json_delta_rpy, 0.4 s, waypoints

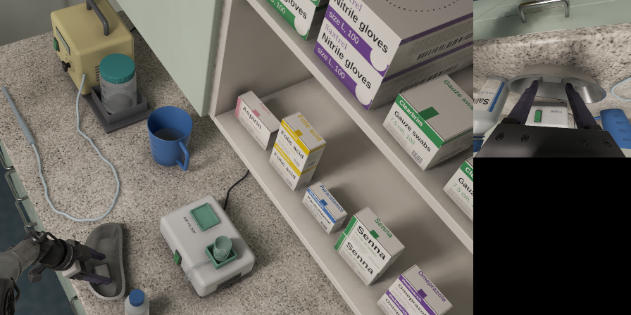R 228 122 35, 55 -11 -82, 20 98 0, 57. Camera 49 -465 1365, 40 44 -81, 84 -53 13

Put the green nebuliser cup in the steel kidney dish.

{"arm": {"position": {"x": 27.9, "y": -17.1, "z": 73.5}, "rotation": {"roll": -0.2, "pitch": -1.0, "yaw": 1.5}}}
